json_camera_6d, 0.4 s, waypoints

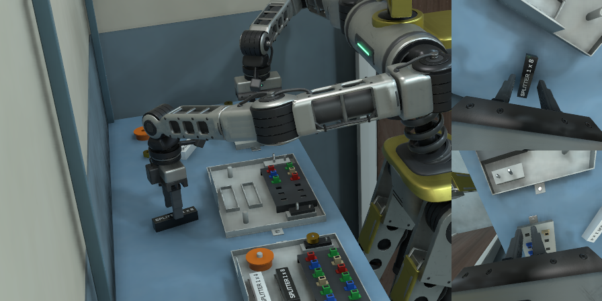R 89 -75 1918, 9 89 45, -98 16 -10, 18. L -114 124 1652, 10 88 46, 38 39 -84, 46. Base. Camera 897, -10 -88 -46
{"right": {"position": [0.089, -0.075, 1.918], "rotation": [0.158, 0.432, -0.888, -0.983, 0.155, -0.099], "gripper": 0.018}, "left": {"position": [-0.114, 0.124, 1.652], "rotation": [0.918, -0.258, 0.302, 0.385, 0.393, -0.835], "gripper": 0.046}, "base": [0.000, 0.000, 0.000]}

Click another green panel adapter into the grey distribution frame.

{"right": {"position": [0.079, -0.113, 2.022], "rotation": [0.158, 0.438, -0.885, -0.983, 0.156, -0.098], "gripper": 0.018}, "left": {"position": [-0.114, 0.124, 1.652], "rotation": [0.918, -0.257, 0.302, 0.385, 0.393, -0.835], "gripper": 0.046}, "base": [0.000, 0.000, 0.000]}
